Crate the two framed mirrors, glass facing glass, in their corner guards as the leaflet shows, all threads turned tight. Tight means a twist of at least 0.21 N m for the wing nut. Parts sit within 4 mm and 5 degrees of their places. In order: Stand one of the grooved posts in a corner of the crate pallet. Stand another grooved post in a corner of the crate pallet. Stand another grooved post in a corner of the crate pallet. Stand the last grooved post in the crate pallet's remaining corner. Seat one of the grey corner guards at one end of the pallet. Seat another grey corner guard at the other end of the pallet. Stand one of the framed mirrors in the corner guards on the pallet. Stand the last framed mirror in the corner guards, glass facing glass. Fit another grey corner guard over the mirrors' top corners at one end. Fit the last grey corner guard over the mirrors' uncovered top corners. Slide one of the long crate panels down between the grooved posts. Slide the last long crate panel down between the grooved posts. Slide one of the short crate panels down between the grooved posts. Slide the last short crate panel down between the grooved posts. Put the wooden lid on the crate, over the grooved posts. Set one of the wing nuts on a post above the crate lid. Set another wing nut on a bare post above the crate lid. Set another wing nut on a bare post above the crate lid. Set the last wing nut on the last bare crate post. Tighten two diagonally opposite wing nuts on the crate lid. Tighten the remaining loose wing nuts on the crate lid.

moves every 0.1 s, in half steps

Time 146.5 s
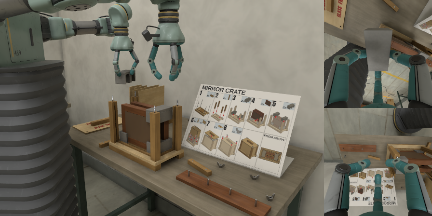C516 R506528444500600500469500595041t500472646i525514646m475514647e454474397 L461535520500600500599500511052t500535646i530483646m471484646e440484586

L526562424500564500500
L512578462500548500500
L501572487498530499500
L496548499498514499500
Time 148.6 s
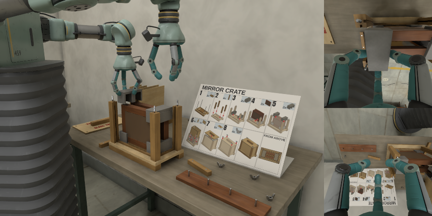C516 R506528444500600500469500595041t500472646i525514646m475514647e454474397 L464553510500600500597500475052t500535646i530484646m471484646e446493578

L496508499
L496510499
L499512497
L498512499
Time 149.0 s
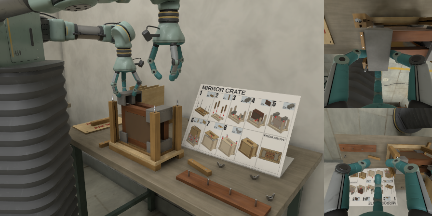C516 R506528444500600500469500595041t500472646i525514646m475514647e454474396 L463556510500600500597500475052t500535646i530484646m471484646e446495578

L498512499
L496510499m516510494
L496510499
L496510499
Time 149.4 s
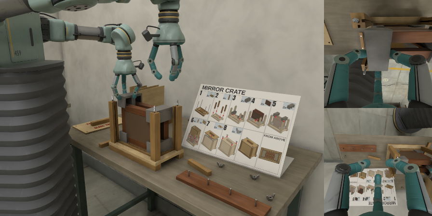C516 R506528444500600500469500595041t500472646i525514646m475514647e454474397 L464558510500600500597500475052t500535646i530484646m471484646e446496578

L498512499
L498512499
L498512499
L498512499
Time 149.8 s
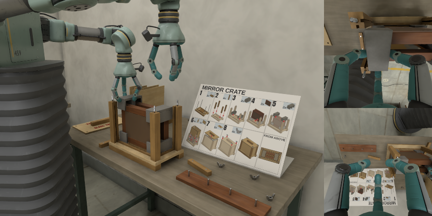C516 R506528444500600500469500595041t500472646i525514646m475514647e454474397 L463561510500600500597500475052t500535646i530484646m471484646e446498578

L498510499
L498510499
L496512499
L496512499
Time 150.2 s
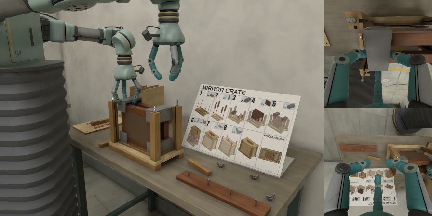C516 R506528444500600500469500595041t500472646i525514646m475514647e454474397 L464563510500600500597500475052t500535646i530484646m471484646e446499578

L496512499
L498512499
hold
L498504499
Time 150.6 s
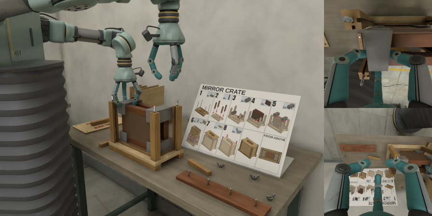C516 R506528444500600500469500595041t500472646i525514646m475514647e454474397 L463565510500600500597500475052t500535646i530484646m471484646e446501578

L498498499
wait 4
Li484512494
Lt500489497i487510495m513508495
Lt500496499i495504499m505503499
Lt500501500i501500500m499500500
Lt500502500i501499500m498499500
L498496499t500503500i502499500m497499500
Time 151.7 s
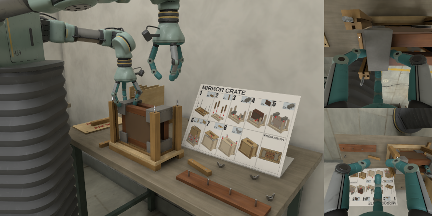C516 R506528444500600500469500595041t500472646i525514646m475514647e454474397 L464565510500600500597500475056t500537646i532482646m470483646e446501578

L498478499t500503500i502499500m497498500
L497454501i502499500
L502432518500504500500i502499500
L505424543500508500500t500499500m498499500
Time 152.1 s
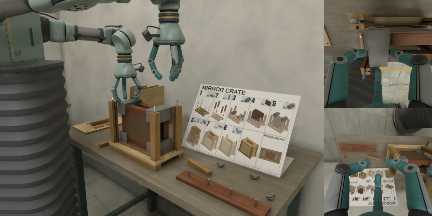C516 R506528444500600500469500595041t500472646i525514646m475514647e454474397 L464559511500600500597500475062t500540646i534481646m467481646e445497579

L515438585500512500500t500500501i502499500m498499500
L521464619502514501500m498499500
L525486644501516503500t500501500i501499500m499499500
L527494649501516503500t500501500
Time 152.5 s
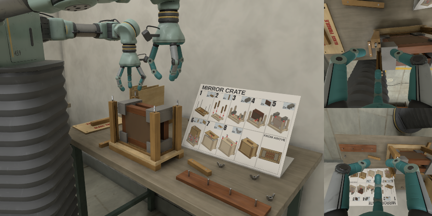C516 R506528444500600500469500595041t500472646i525514646m475514647e454474396 L467551529500600500594500467064t500540647i535480646m465480646e435490592

L528498652502516501500
L529498648502516501500
L528498647502516501500
L528498647502516501500
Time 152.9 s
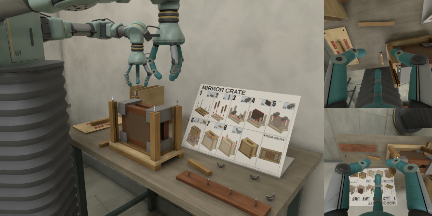C516 R506528445500600500469500595041t500472646i525514646m475514647e454474396 L473552556498600501591502458065t500541647i535480646m465480646e421488603

L527502649502516501500
L527506649502516501500
L528512647502514501500
L528518647503516499500
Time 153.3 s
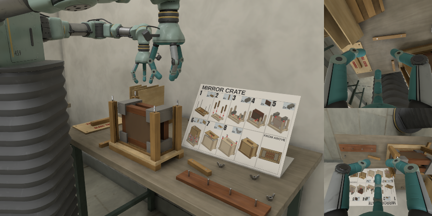C516 R506528445500600500469500595041t500472646i525514646m475514647e454474396 L478553583498600501586502450065t500541647i535480646m465480646e413488608

L528524645503516499500
L526524645503516499500
L524524633502514501500
L520522621502514501500
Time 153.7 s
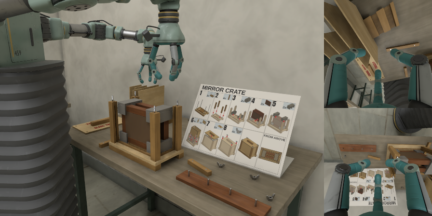C516 R506528445500600500469500595041t500472646i525514646m475514647e454474396 L483558609497600501582503442065t500541647i535480646m465480646e414489607

L517516592
L512510564503508499500
L505502532
L500498511
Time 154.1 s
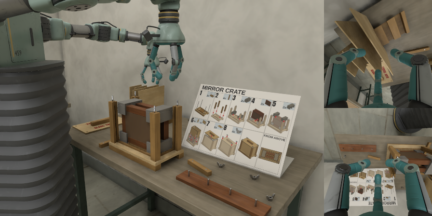C516 R506528445500600500469500595041t500472646i525514646m475514647e453474396 L486561623497600502578503438065t500541647i535480646m465480646e419491604

hold
hold
hold
hold
hold
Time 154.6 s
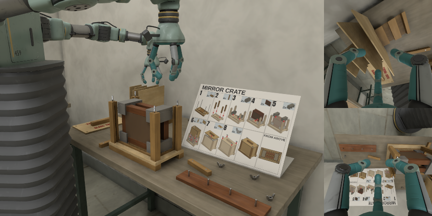C516 R506528445500600500469500595041t500472646i525514646m475514647e453474396 L486561624497600502578503438065t500541647i535480646m465480646e419491604

hold
L498496495
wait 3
Lt500497500i497501500m503501500
Lt500488500i490505500m510505500
Lm510506500
